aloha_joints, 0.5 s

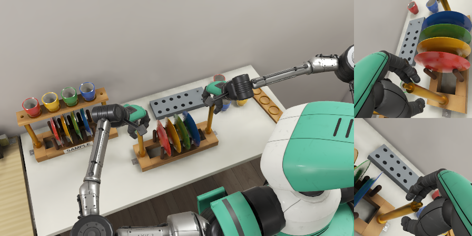R joints 126 26 -105 113 75 -72 83, 475 17 1029, 0 -1 -100, 99 12 0, 27, tips 15 27 124, 24 68 125, 6 69 125, -10 41 62, -21 39 57. L joints 131 79 -116 107 116 -63 -30, 477 289 1026, -1 0 -100, -59 80 1, 26, tips 15 -26 124, 24 -68 125, 7 -68 125, -9 -39 63, -21 -39 57. Torso joints 236. Base. Camera -158 435 1946, 55 -25 -80, -39 -92 2
[2.293, 1.374, -2.025, 1.862, 2.022, -1.098, -0.527, 0.28, 0.015, -0.026, 0.124, 0.024, -0.068, 0.125, 0.007, -0.068, 0.125, -0.009, -0.039, 0.063, -0.021, -0.039, 0.057, 2.196, 0.462, -1.839, 1.967, 1.309, -1.249, 1.455, 0.28, 0.015, 0.027, 0.124, 0.024, 0.068, 0.125, 0.006, 0.069, 0.125, -0.010, 0.041, 0.062, -0.021, 0.039, 0.057, 0.236, 0.000, 0.000, 0.000]

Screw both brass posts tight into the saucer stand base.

[2.362, 1.424, -2.048, 2.155, 1.367, -1.143, 0.671, 0.28, 0.015, -0.027, 0.124, 0.024, -0.068, 0.125, 0.007, -0.068, 0.125, -0.010, -0.040, 0.064, -0.021, -0.039, 0.059, 2.022, 0.658, -1.722, 1.882, 1.656, -0.908, 0.272, 0.28, 0.015, 0.026, 0.124, 0.024, 0.069, 0.125, 0.007, 0.068, 0.125, -0.010, 0.041, 0.065, -0.021, 0.039, 0.059, 0.236, 0.000, 0.000, 0.000]
